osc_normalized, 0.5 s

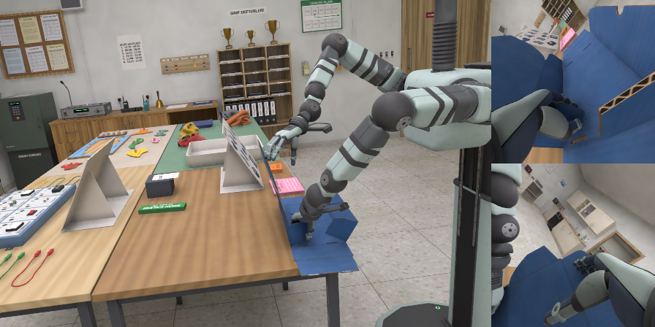R 565 28 1031, 32 25 -92, 72 56 40, 81, tips 13 -10 103, 18 89 104, 3 89 105, -10 90 102. L 521 92 794, 1 -3 -100, -30 95 -3, 8, tips 13 -36 102, 18 -69 106, 2 -44 105, -11 -53 101. Base. Camera 747 1166 1355, -6 -96 -27, -99 9 -10

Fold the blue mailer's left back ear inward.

[0.195, -0.036, -0.089, 0.000, 0.000, 0.000, -1.00, 0.000, 0.000, 0.000, 0.000, 0.000, 0.000, 0.000, 0.000, 0.000, 0.000, 0.000, 0.000, 0.000, 0.000, 0.000, 0.000, 0.000, 0.000, 0.99, 0.000, 0.000, 0.000, 0.000, 0.000, 0.000, 0.000, 0.000, 0.000, 0.000, 0.000, 0.000, 0.000, 0.000, 0.000]
